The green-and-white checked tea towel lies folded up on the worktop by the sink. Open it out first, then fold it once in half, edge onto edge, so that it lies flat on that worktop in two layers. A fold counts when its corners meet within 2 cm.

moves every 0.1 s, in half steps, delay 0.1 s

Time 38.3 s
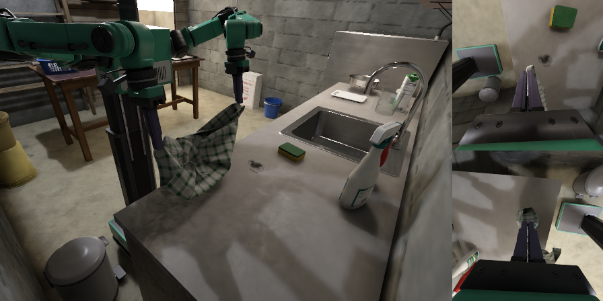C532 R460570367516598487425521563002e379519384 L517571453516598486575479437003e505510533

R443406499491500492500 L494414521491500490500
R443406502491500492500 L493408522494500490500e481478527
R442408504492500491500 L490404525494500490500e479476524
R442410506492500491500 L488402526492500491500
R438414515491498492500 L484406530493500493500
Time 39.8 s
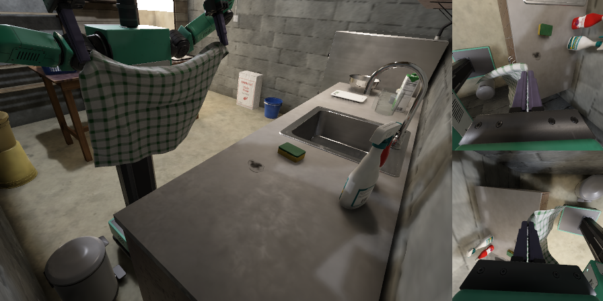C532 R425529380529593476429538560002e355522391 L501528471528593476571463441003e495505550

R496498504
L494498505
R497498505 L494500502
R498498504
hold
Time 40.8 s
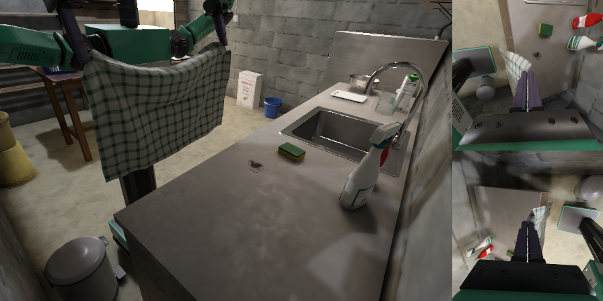C532 R424529380529593476429538560002e355522391 L501528472529593476571463441003e495505550

hold
hold
hold
hold
hold
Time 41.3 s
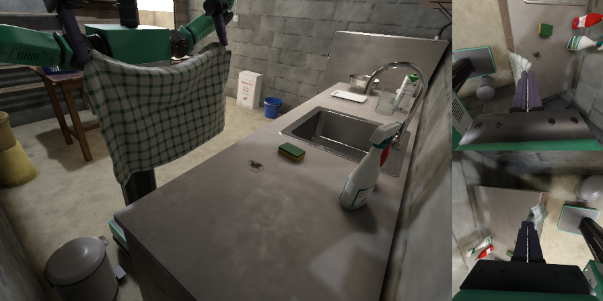C532 R424529380528593476429538560002e355522391 L501528472528593476571463441003e495505550

hold
hold
hold
hold
hold
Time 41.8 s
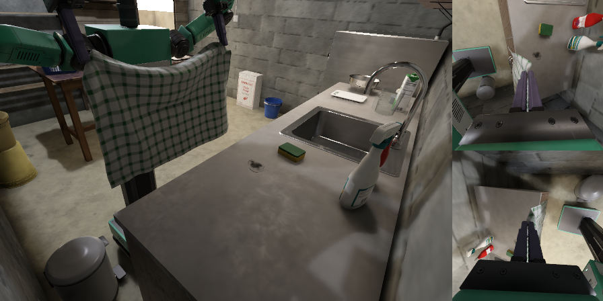C532 R424529380529593476429538560002e355522391 L501528472528593476571463441003e495505550

hold
hold
hold
hold
hold
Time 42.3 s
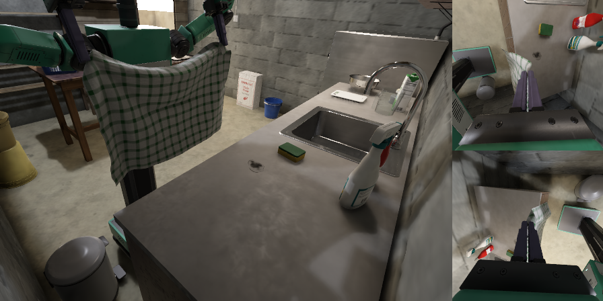C532 R424529380529593476429538560002e355522391 L501528472528593476571463441003e495505550

hold
hold
hold
hold
hold
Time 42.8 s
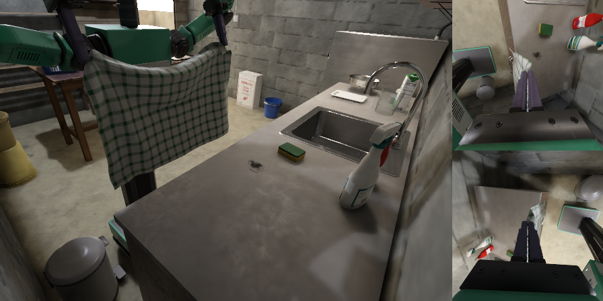C532 R424529380529593476429538560002e355522391 L501528472528593476571463441003e495505550

hold
hold
hold
hold
hold
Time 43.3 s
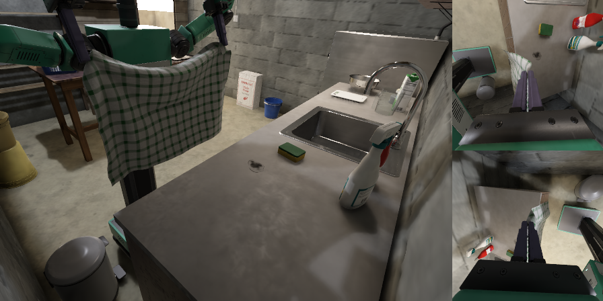C532 R424529380529593476429538560002e355522391 L501528472528593476571463441003e495505550

hold
hold
hold
hold
hold
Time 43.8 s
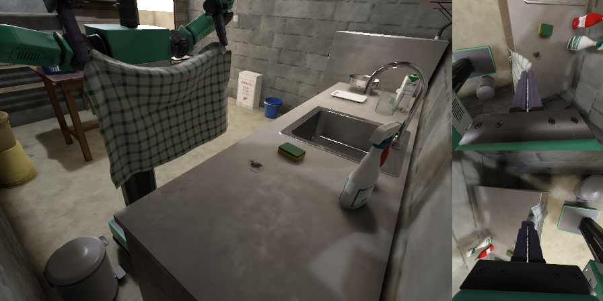C532 R424529380529593476429538560002e355522391 L501528472528593476571463441003e495505550

hold
hold
hold
hold
hold
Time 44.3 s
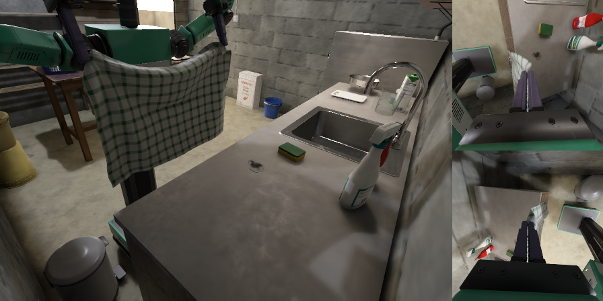C532 R424529380529593476429538560002e355522391 L501528472528593476571463441003e495505550

hold
hold
hold
hold
hold
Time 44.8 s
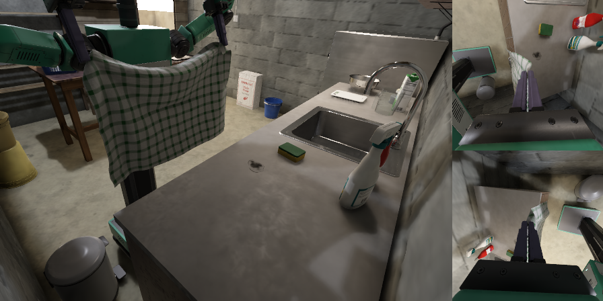C532 R424529380529593476429538560002e355522391 L501528472528593476571463441003e495505550

hold
hold
hold
hold
hold
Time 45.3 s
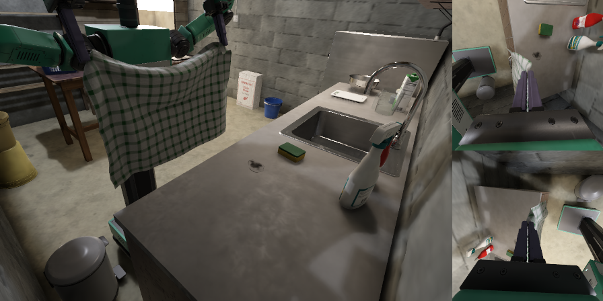C532 R424529380529593476429538560002e355522391 L501528472528593476571463441003e495505550

hold
hold
hold
hold
hold
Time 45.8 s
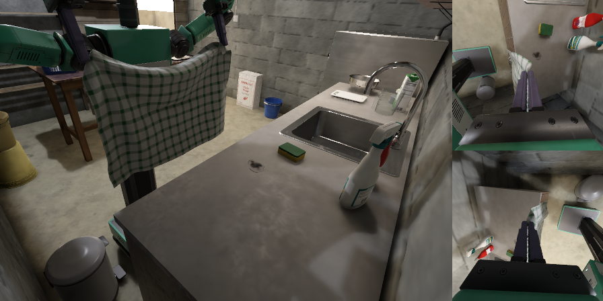C532 R424529380529593476429538560002e355522391 L501528472528593476571463441003e495505550

hold
hold
hold
hold
hold
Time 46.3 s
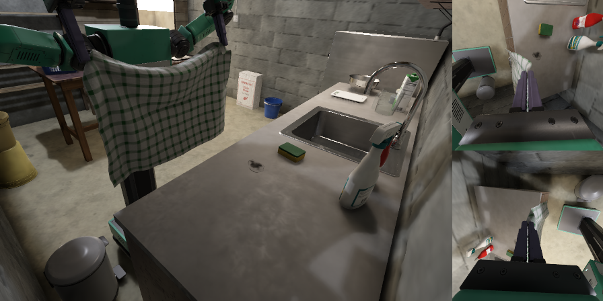C532 R424529380529593476429538560002e355522391 L501528472528593476571463441003e495505550

hold
hold
hold
hold
hold
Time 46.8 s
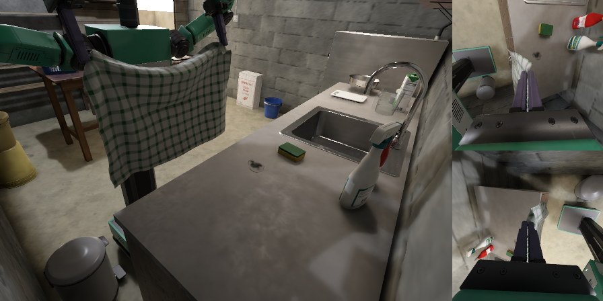C532 R424529380529593476429538560002e355522391 L501528472528593476571463441003e495505550

hold
R501532501 L500532500
R504566499 L503568497
R509590492 L510590494
R515600487 L516598488
R522602483 L522602483
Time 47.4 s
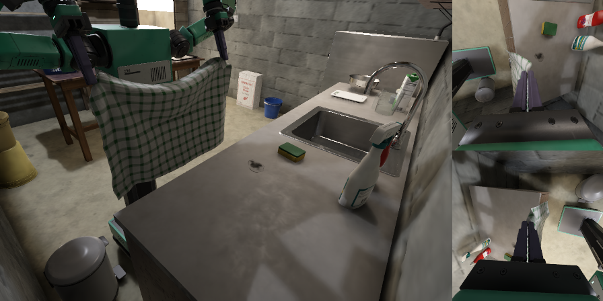C532 R427549378528593475429537560002e350530393 L504549469529593476571463441003e498512552

R527600479 L527600479
R534594472499500499500 L533596474497502497500
R542588466496500496500 L540588467496500496500
R552580456493500493500 L551580458493500493500
R560572450491500490500 L560574453491500490500e516500470
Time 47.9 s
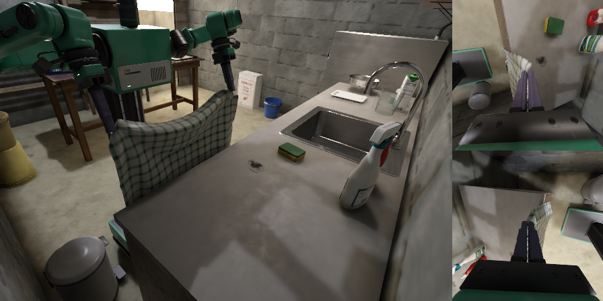C532 R439574368531591473431541559002e349534393 L515573460532591474570459441003e502518548

R564568446489500488500 L564568449489500488500
R566564447491500487500 L567564446489500488500
R564562449491500487500e544480480 L567562446491500490500
R561560448489500488500e552476478 L569560445491500490500e522518446
R560556447489500488500 L570558443491500490500e521526442
